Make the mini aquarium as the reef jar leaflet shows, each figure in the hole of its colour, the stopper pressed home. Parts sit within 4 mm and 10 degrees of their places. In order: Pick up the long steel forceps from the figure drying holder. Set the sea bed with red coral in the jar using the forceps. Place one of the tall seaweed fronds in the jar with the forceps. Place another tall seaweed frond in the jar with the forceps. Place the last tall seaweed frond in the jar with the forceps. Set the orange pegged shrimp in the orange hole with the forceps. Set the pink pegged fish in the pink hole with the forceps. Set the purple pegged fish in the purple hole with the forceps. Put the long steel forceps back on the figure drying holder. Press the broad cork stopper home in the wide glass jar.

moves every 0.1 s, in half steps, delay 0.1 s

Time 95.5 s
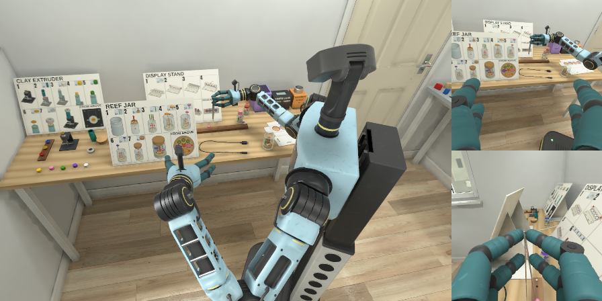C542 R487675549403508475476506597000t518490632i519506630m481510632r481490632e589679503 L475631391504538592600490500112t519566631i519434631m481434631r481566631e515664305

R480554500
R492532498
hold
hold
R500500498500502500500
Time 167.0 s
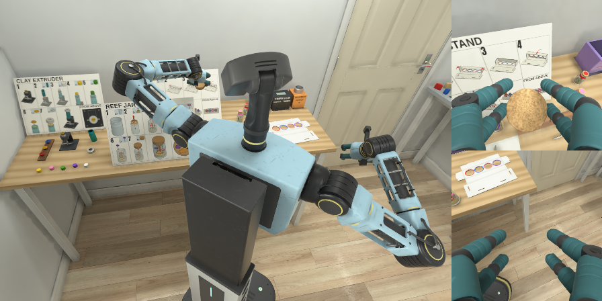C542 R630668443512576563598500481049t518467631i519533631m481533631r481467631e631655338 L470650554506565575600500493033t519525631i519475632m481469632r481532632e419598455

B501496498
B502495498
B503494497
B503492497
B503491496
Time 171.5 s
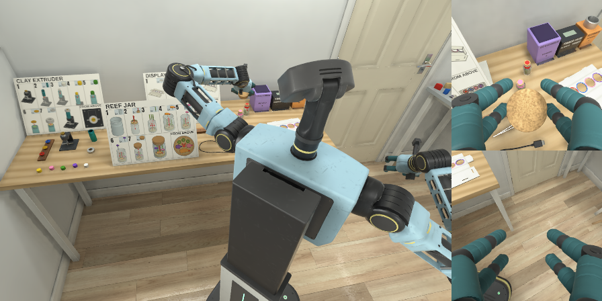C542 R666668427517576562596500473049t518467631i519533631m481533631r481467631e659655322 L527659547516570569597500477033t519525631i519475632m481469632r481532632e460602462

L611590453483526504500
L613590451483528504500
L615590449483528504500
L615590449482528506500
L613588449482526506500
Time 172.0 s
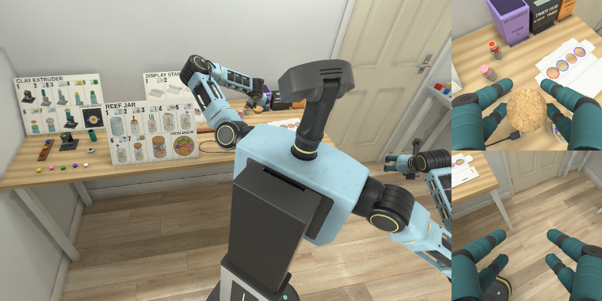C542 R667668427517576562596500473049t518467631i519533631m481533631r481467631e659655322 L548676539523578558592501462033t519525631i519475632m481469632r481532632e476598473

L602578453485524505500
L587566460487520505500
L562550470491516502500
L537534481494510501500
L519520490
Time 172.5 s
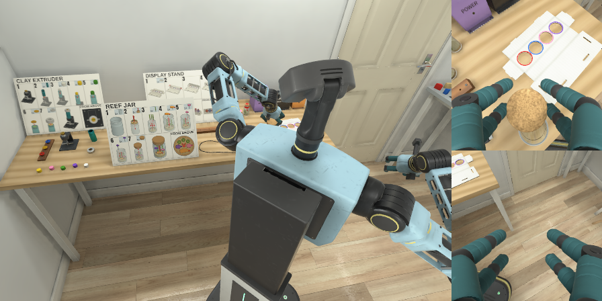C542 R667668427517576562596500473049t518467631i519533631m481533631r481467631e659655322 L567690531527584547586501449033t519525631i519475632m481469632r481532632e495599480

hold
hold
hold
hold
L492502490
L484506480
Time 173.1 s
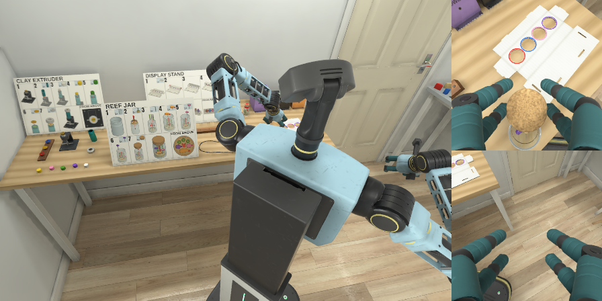C542 R667668427517576562596500473049t518467631i519533631m481533631r481467631e659655322 L569693530528585545585500447033t519525631i519475632m481469632r481532632e497600481

L473512463
L465516453500502500500
L467522454
L475524464
L485526476
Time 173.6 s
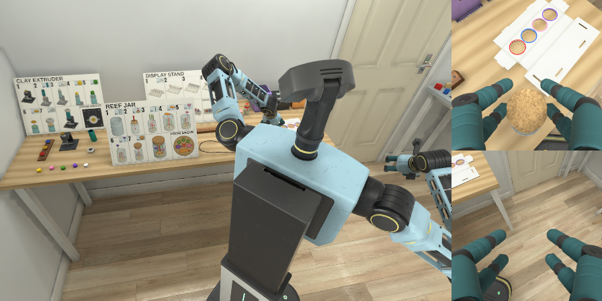C542 R667668427517576562596500473049t518467631i519533631m481533631r481467631e659655322 L565695524528585545585500447033t519525631i519475632m481469632r481532632e492601480

L491526486
L495524493
L497520497
L498518498
L498516498
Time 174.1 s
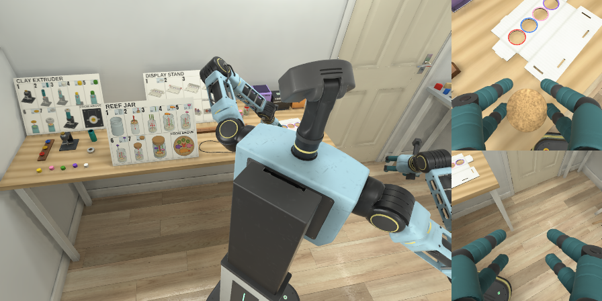C542 R667668427517576562596500473049t518467631i519533631m481533631r481467631e659655322 L563700521528585545584500446033t519525631i519475632m481469632r481532632e491604481

L498518498
hold
L498510500
L498504500
L498496500
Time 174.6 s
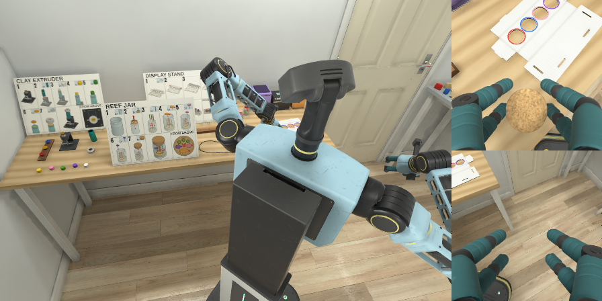C542 R667668427517576562596500473049t518467631i519533631m481533631r481467631e659655322 L563701521529585545584500446033t519525631i519475632m481469632r481531632e492604481

L498490500
hold
L498490498
hold
hold
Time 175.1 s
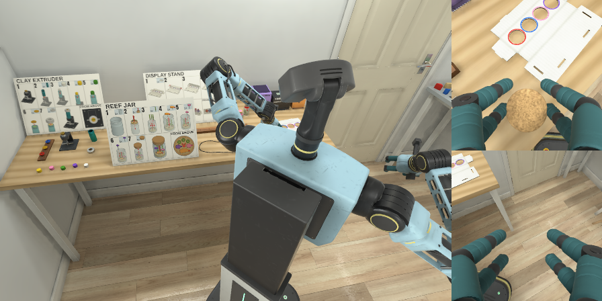C542 R667668427517576562596500473049t518467631i519533631m481533631r481467631e659655322 L563700522528585545584500446033t519525631i519475632m481469632r481531632e491604481

hold
hold
hold
hold
L498498500
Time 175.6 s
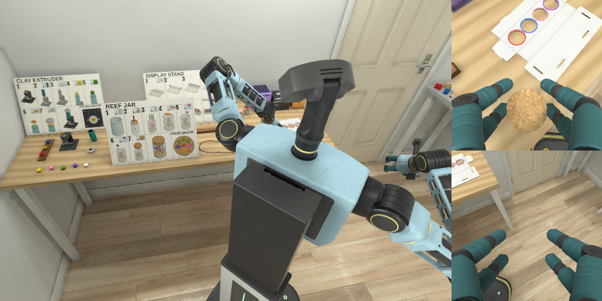C542 R667668427517576562596500473049t518467631i519533631m481533631r481467631e659655322 L563700521528585545584500446033t519525631i519475632m481469632r481531632e491603481

hold
hold
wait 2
L498500498t500512500i500488500m500534487r500466487
L498502498t500524500i500476500m500522494r500478494
L498504498t500534500i500466499m500509501r500491501
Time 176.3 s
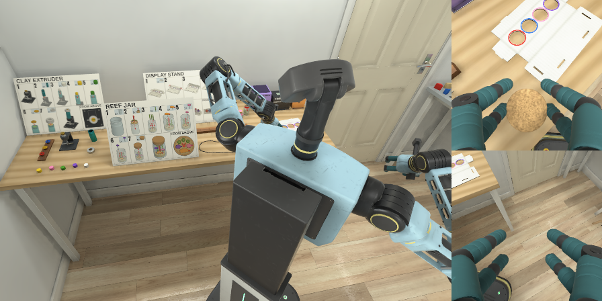C542 R667668427517576562596500473049t518467631i519533631m481533631r481467631e659655322 L563700522529585545584500446036t519526631i519474632m481469632r481532632e491603481

L498504498i500473499m500503502r500497502
L498504498m500498503r500502503
Lm500493502r500507502
L498504500m500488501r500512501
Lm500482499r500519499
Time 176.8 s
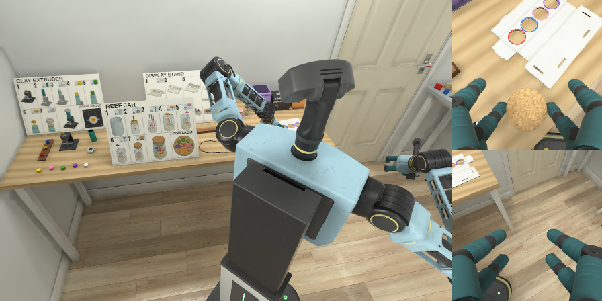C542 R667668427517576562596500473049t518467631i519533631m481533631r481467631e659655322 L563700521529585545584500446103t519560631i519441631m481465635r481535635e491604481

Lm500480497r500520497
Lm500484496r500516496
Lm500489497r500510497
hold
L498496498r500503499
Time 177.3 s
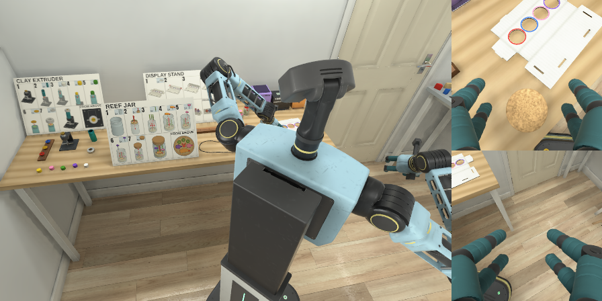C542 R667668427517576562596500473049t518467631i519533631m481533631r481467631e659655322 L563701522529585545584500446104t519560631i519440631m481443632r481557632e491604481

L498488498
L498472498
L497448495
L495426493
L488410481
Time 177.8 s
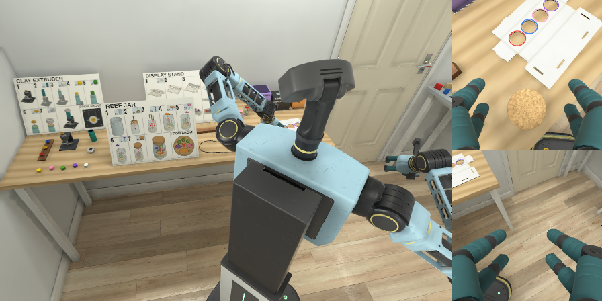C542 R667668427517576562596500473049t518467631i519533631m481533631r481467631e659655322 L563698521529585545584500446104t519560631i519440631m481440631r481560631e490602480

L480402469
L469410452
L464424441
L462444440
L467462446
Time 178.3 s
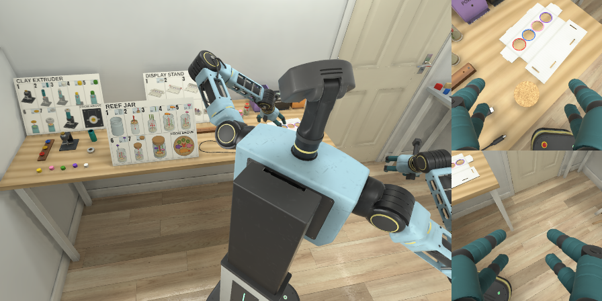C542 R667668427517576562596500473049t518467631i519533631m481533631r481467631e659655322 L559681516529584545584500446104t519560631i519440631m481440631r481560631e480595473

L478478462
hold
hold
hold
hold
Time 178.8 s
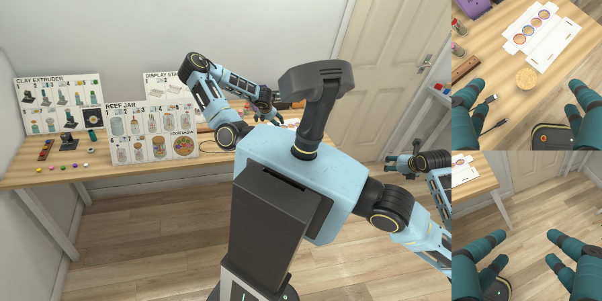C542 R667668427517576562596500473049t518467631i519533631m481533631r481467631e659655322 L555676509529585545584500446104t519560631i519440631m481440631r481560631e473595469

hold
hold
hold
hold
hold
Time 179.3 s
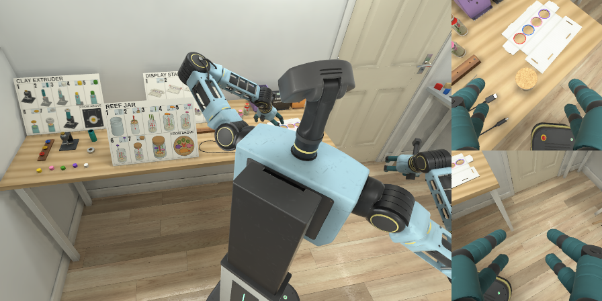C542 R667668427517576562596500473049t518467631i519533631m481533631r481467631e659655322 L555676509528585545584500446104t519560631i519440631m481440631r481560631e473595469

hold
hold
hold
hold
hold
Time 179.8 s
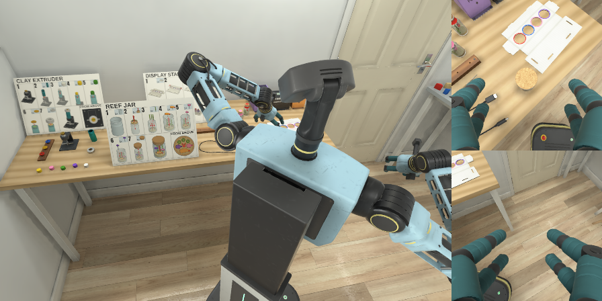C542 R667668427517576562596500473049t518467631i519533631m481533631r481467631e659655322 L555676509528585545584500446104t519560631i519440631m481440631r481560631e473595469

done
